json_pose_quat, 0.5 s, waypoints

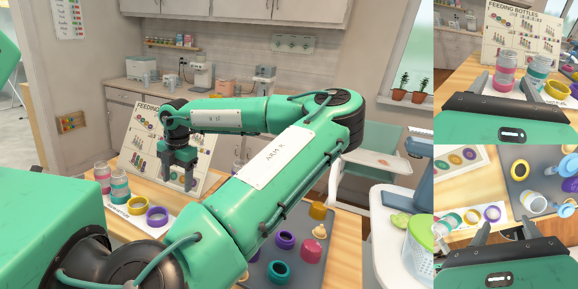R 500 -148 163, 1 0 -100, -40 -91 0, 72. L 555 188 72, 91 -41 -9, -41 -91 -1, 76. Base. Camera -109 -344 585, 90 13 -42, 17 -98 6
{"right": {"position": [0.500, -0.148, 0.163], "rotation": [0.000, -0.978, 0.206, -0.004], "gripper": 0.072}, "left": {"position": [0.555, 0.188, 0.072], "rotation": [0.137, 0.723, -0.158, 0.659], "gripper": 0.076}, "base": [0.000, 0.000, 0.000]}

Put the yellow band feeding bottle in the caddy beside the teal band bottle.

{"right": {"position": [0.474, -0.233, 0.145], "rotation": [0.001, -0.978, 0.207, -0.003]}, "left": {"position": [0.555, 0.187, 0.072], "rotation": [0.136, 0.723, -0.158, 0.659]}}
